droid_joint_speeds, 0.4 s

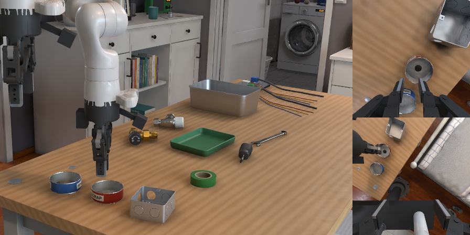R joints -35 15 -57 92 13 80 157, 420 -266 271, 0 0 -100, 0 -100 0, 85. L joints 29 59 -33 50 29 78 130, 549 -95 73, 0 0 -100, -8 -100 0, 30. Camera 620 -1173 501, 8 96 -29, 100 -7 4

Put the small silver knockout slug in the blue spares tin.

[0.00, 0.00, 0.00, 0.00, 0.00, 0.00, 0.00, 0.00, -0.36, -0.42, -0.06, 0.94, -0.05, -0.44, -0.17, 0.65]
